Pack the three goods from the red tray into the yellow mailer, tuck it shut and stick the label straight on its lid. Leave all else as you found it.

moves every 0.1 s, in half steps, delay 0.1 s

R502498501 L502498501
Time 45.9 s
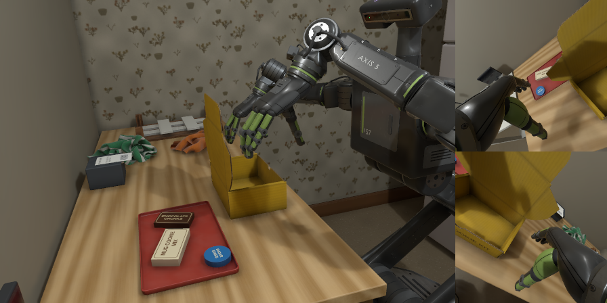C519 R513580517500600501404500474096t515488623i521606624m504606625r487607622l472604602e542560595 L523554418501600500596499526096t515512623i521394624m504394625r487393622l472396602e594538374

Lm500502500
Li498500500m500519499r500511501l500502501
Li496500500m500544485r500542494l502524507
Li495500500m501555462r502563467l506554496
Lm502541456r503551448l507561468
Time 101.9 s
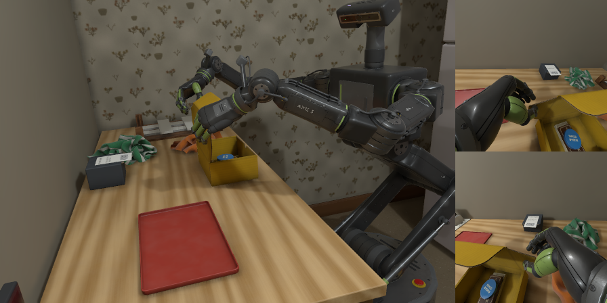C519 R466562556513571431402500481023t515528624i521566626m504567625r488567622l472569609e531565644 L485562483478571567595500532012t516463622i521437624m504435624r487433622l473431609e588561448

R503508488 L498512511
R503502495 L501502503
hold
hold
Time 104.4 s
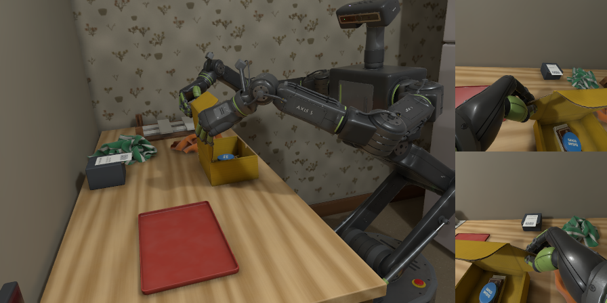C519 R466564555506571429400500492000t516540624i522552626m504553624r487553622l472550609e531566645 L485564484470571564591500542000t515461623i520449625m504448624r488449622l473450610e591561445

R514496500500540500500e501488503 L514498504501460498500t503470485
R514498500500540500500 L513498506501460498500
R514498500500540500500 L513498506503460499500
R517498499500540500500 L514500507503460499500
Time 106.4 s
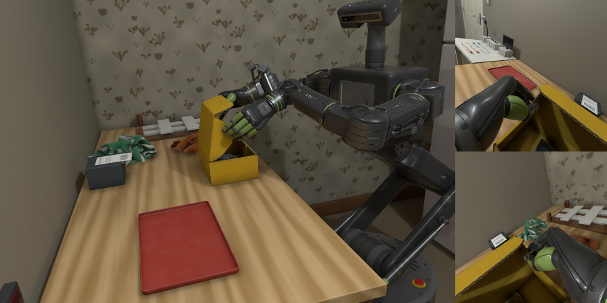C519 R487567548434554447431486571000t520544623i520561628m503555625r488549620l472550609e523569625 L499567501417554514526514596000t519458623i519441628m503447625r488453620l473451609e583562454

R518538480499488504500 L507538522499510504500
R513540484501486503500 L505540518499512502500
R508542488502484501500 L504540512501514498500
R504542491502484497500 L503542507502516497500
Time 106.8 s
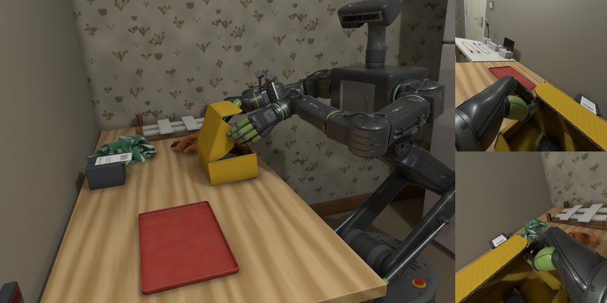C519 R490572548432549446432483571000t521545623i520562628m503555625r488549620l472550609e525573628 L502573501414550514526517595000t520457623i519440628m505446625r488453619l473451609e585567453

R502540494503484495500e513508530 L502540504499516497500e518514480
R501540496505484496500e512504532 L501538503499516497500
R501538496504484498500 L498536503501514496500
R501538496503486495500 L498536503501514496500
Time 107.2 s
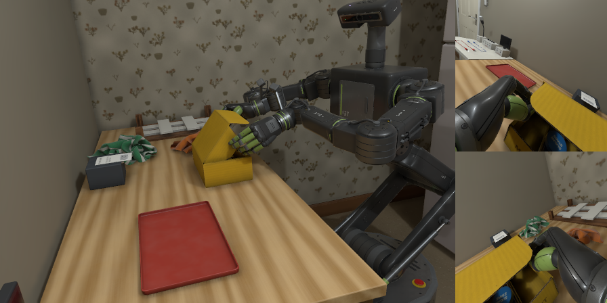C519 R490579549435549443428481566000t520545623i521562628m503555625r488549620l472550609e527574634 L503579500415549519531518593000t520458623i519441628m505446625r488453619l473451609e589570449

R501530496503488495500 L499528504501512496500
hold
hold
R501512491 L497510508
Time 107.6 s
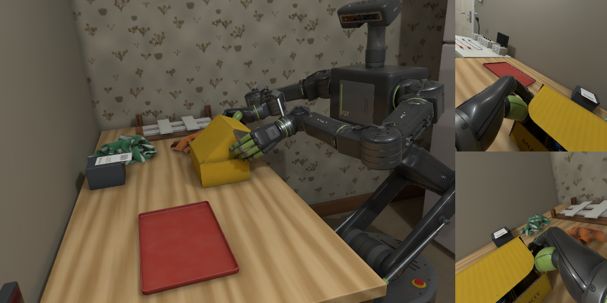C519 R490582550436549441426480564000t520544623i521561628m503555625r488549620l472550609e528575636 L503582500416549521534519592000t520458623i519441628m505446625r488454619l473451609e590571448

hold
Rt499515494i499485496m501496498 Lt500485494i500514496m500505498
Rt500499500i500499500m500499500 Lt501500500i500501500m500500501
Rt500498500i500502500m500502500r500502500l500502500 Lt500502500i500498500m500498500r500498500l500498500
Rt499496500i500504499m500504500r500505500l500505500 Lt500504500i500496500m500495500r500496500l500496500
Rt497489501i499508498m500511500r499515502l500512500 Lt498511500i500489498m500489499r499487501l500487500
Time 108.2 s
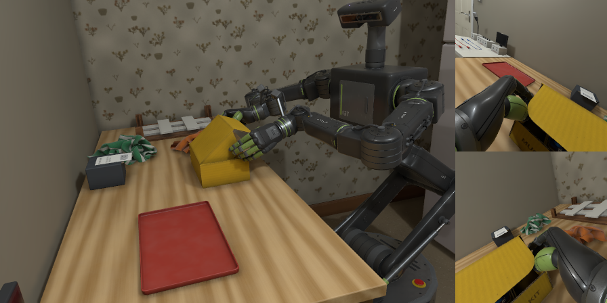C519 R490583549437550440425481563003t521542623i521565628m503556625r488549620l473551609e528575636 L503583500416550522535518592003t521460623i519438628m505445626r488452619l473450609e590571448

Rt496483501i500514498m500513500r499522502l500519500 Lt496517501i501488497m500486500r499480502l499482500
Rt496486501i500507496r499521502l500515500 Lt496512501i502489496r500480503
Rt497492500i500500498m501505500r500510500l500510500 L499506502499502497500i502495496r500480502l500492500
Rt498497500i500495499r500501500l500504500 Lt498501500i502500498r500494501l500495500
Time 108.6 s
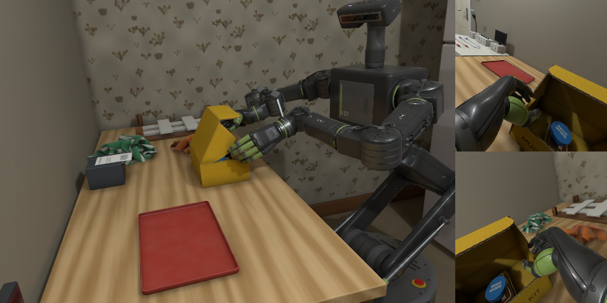C519 R490584549439551440424481562029t518528624i521576626m503568625r487569621l473568609e528575636 L502584501417551523536518592030t517474624i520426625m504432625r488435621l472433610e590571448

Ri500494501 Li500505501r499500501
Ri500494501 Li500506502
Li500507502
Ri500495500 Li500506501
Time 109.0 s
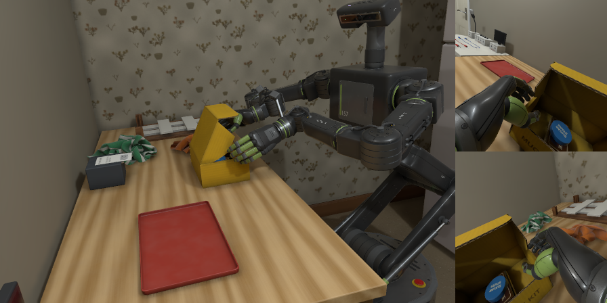C519 R490584549439551440423482562031t516525624i521571626m504569625r487570621l473572609e528575636 L502584501417551523537518591031t515475624i521428625m504430626r487430622l472429610e590571448

Rt499500500
Ri501496499 Li500504500
hold
hold
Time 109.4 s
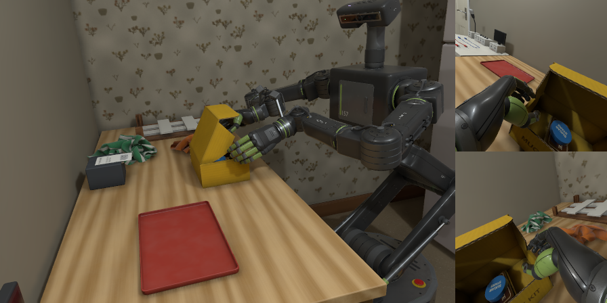C519 R490584549439551440423482562029t515525624i521568626m504569625r487570621l473572609e528575636 L502584501417552523537518591030t515475624i521431626m504430626r487430622l472429610e590571448

Li499502499
Ri500499499
L502498501
hold
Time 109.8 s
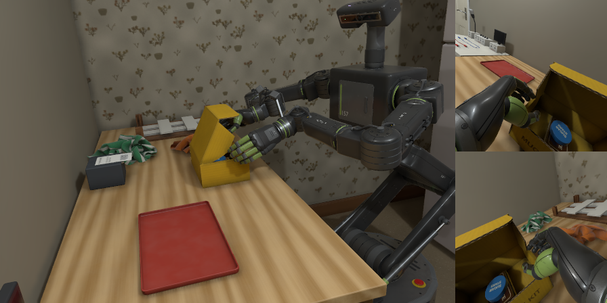C519 R490584549439551440423482562029t515525624i522568625m504569625r487570621l473572609e528575636 L502584501418552523537518591029t515475624i520432625m504430626r487430622l472429610e590571448

Ri499500500 Li500500499
R502496504t500493500i499506500m500506500r500506500l500507500 L505498496
R502492526t500487500i499515500m500513500r500513500l500510500 L514494478i501500500
R503484550504496498500i500516500 L526486460499502497500i501500500e538488465
R500470562509488494500i500510500l500506500 L531472449497508491500i501499500e551466452
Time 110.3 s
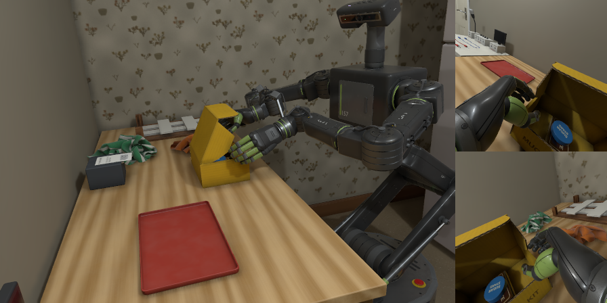C519 R490583552439552440423482561047t515516624i521578625m504578626r487579621l473579609e531573642 L504584498418552523537517591029t515475624i521432625m504430626r487430622l472429610e594570445

R496454560517482489500i500502500l500504500 L528458447491516485500i500499500
R495448547522478485500i500498500 L518454454489522481500
R493446529523476484500 L510452466485524478500
R492448516524474482500 L504458472482522481500
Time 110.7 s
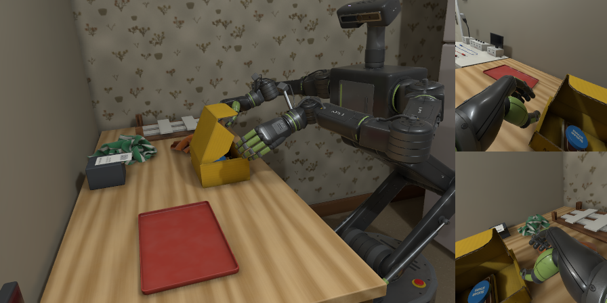C519 R489576563451562439415481550056t515512624i521584625m504582625r487583621l473584609e538565654 L509577489426561529548518586030t515475624i521431625m504430626r487430622l472429610e603563437

R490448508524474482500 L502462475478520483500
R489446495524476482500 L499466476475520483500
R489446483524476482500e473464465 L498470474475522483500e508478498
R491446477527476482500 L496474473474520485500e511462498
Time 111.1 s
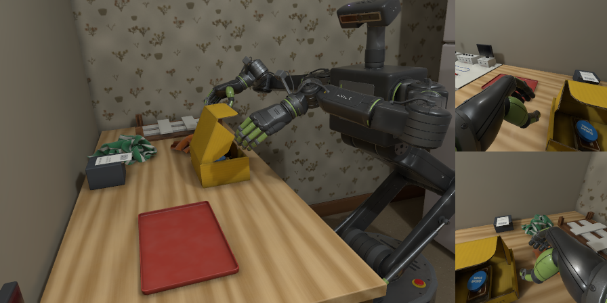C519 R487566565471578444406486530056t515511624i521582625m504582625r487583621l473585609e538558655 L509570484440575528563523574030t515475624i521431625m504430626r487430622l472429610e607554434

R491444477527476482500 L496476473472518488500e510456499
R490442475525478483500 L495476475471518490500
R491446470525478483500 L497482476471518490500
R498456453526476486500 L495482478469518489500
